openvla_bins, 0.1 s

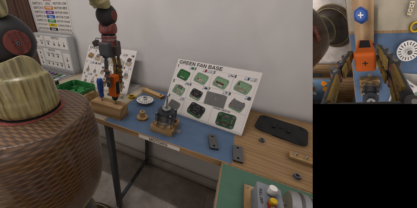R -205 -112 785, -2 88 48, 42 -42 80, 56. Base. Camera 484, 3 -88 -48

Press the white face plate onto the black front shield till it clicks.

129 114 120 128 125 126 87 128 128 128
